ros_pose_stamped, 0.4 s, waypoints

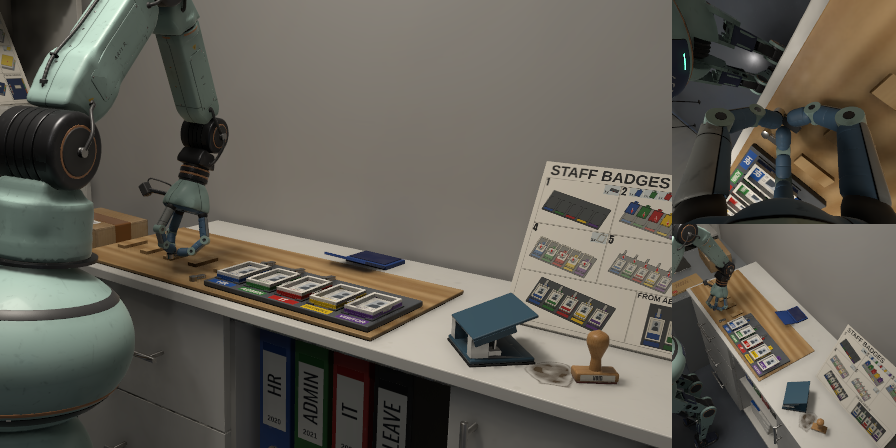R 319 119 48, -38 -2 -93, 93 2 -38, 10, tips 0 -11 131, 12 6 132, -13 6 132. Base. Camera -708 -1054 477, 78 58 -23, 60 -80 2
pose: {position: {x: 0.3192, y: 0.1185, z: 0.0485}, orientation: {x: -0.686, y: -0.702, z: 0.140, w: 0.132}}
gripper: {position: 0.0097}
thumb: {thumb_x: 0.0000, thumb_y: -0.0111, thumb_z: 0.1309}
index: {index_x: 0.0122, index_y: 0.0057, index_z: 0.1321}
middle: {middle_x: -0.0125, middle_y: 0.0064, middle_z: 0.1322}
base: {forward: 0.0000, left: 0.0000, turn_left: 0.000}

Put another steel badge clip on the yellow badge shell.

pose: {position: {x: 0.3631, y: -0.0234, z: 0.0641}, orientation: {x: -0.689, y: -0.699, z: 0.136, w: 0.131}}
gripper: {position: 0.0000}
thumb: {thumb_x: 0.0000, thumb_y: -0.0110, thumb_z: 0.1310}
index: {index_x: 0.0087, index_y: 0.0052, index_z: 0.1301}
middle: {middle_x: -0.0090, middle_y: 0.0055, middle_z: 0.1299}
base: {forward: 0.0001, left: -0.0001, turn_left: 0.000}
